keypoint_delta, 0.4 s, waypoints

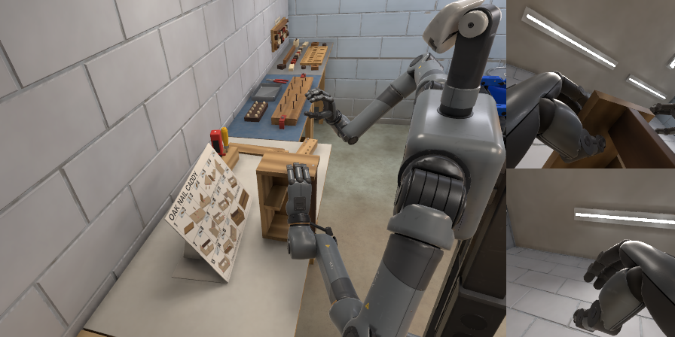R 162 520 1127, -90 -21 -38, 25 -97 -6, 40, tips 17 18 123, 26 75 124, 6 75 125, -15 75 121. L 89 602 836, -4 -7 100, -7 100 7, 24, tips 17 -26 123, 25 -67 124, 6 -65 125, -14 -65 121. Base. Camera 892, -5 57 82, 100 8 0

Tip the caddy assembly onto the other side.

R500500500501496499499505500t500500500i500501500m500500500r500500500 L500500500501488499499512501t500494500i500506500m500505500r500508500 B500500500
